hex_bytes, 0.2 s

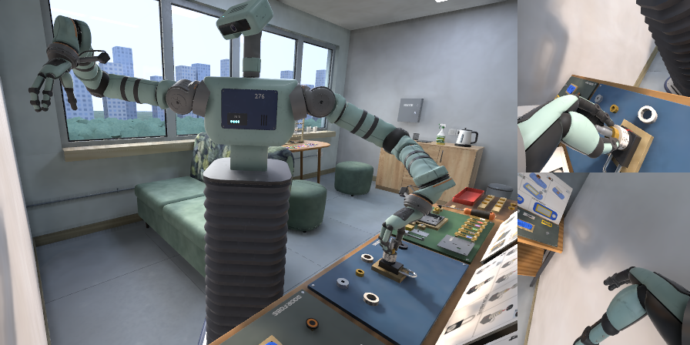R -470 22 645, 0 100 0, -3 0 -100, 81, tips 13 -10 103, 18 89 104, 3 90 105. L 359 352 624, 0 100 0, 92 0 39, 14, tips 13 -24 105, 21 -51 105, 6 -50 106. Base. Camera 421, 1 25 97, 100 -4 0

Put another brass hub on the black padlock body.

800800800800800800000800800800800800800800800800800800800800800800C7A7FE8348088037DD8057FB7DF80C800800800
